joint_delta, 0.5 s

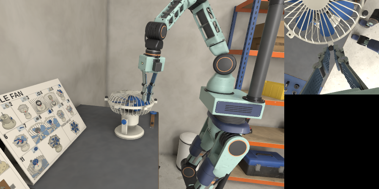R joints 16 28 58 116 -37 55 113, 404 193 239, 6 -8 -99, -78 -63 1, 13. Torso joints 427. Base. Camera 369 941 449, 7 -96 -26, -99 -10 7

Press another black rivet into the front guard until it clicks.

R477515477506479486520487 B500500500
